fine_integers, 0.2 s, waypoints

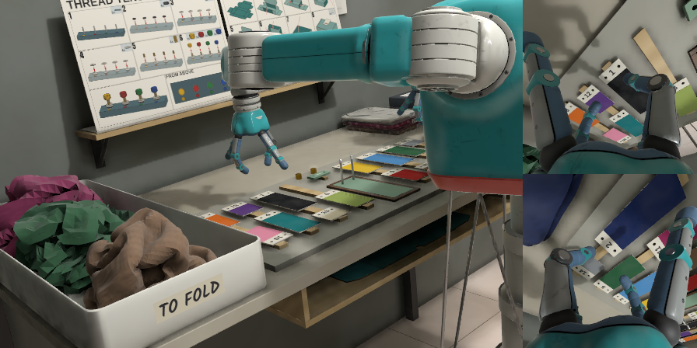R 376 -383 94, 0 0 -100, 19 98 0, 51, tips 0 -34 123, 94 0 110, 0 30 122, -94 0 110. L 569 89 94, 0 -1 -100, -18 -98 1, 49, tips 0 34 122, 95 0 110, 0 -29 121, -95 0 109. Base. Camera -319 1101 456, 63 -73 -27, -77 -62 -13
37562,-38296,9406,-2976,-31253,12,5108,0,-3443,12266,9416,0,11046,0,3005,12233,-9418,0,11045,56935,8940,9419,31218,-2819,6,4883,0,3357,12216,9516,0,10957,0,-2865,12148,-9529,0,10945,0,0,0

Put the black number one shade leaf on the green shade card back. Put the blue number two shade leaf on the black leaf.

37553,-38798,6262,-3110,-31219,149,5669,0,-3518,12288,9616,0,10846,0,3517,12293,-9618,0,10845,57312,8774,6457,31186,-2995,115,5776,0,3564,12353,9535,0,10848,0,-3555,12325,-9632,0,10750,4,-2,4
